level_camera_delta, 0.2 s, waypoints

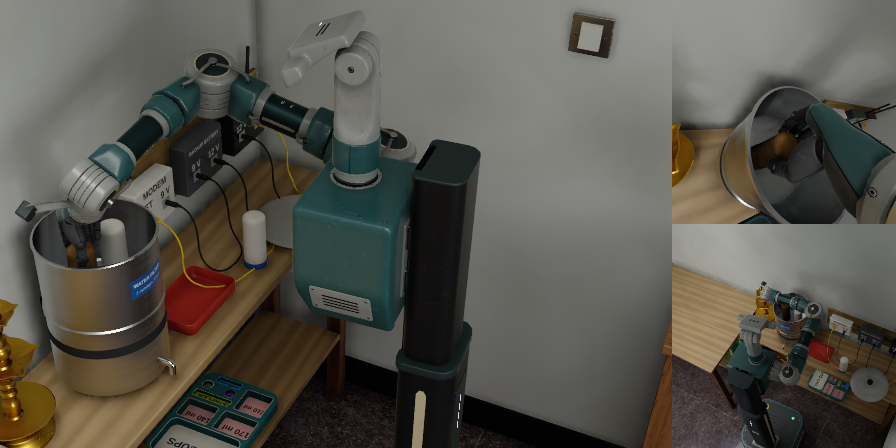R -441 1048 1428, 1 100 0, -48 1 88, 41, tips 17 19 124, 21 74 125, 4 76 125, -13 70 122, -28 71 109. Base. Camera 1331, 1 56 83, 100 -1 0

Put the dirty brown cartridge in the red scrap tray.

R500496501500445501485t498522495i499487497m501492499r500500500l500500500 B500500500
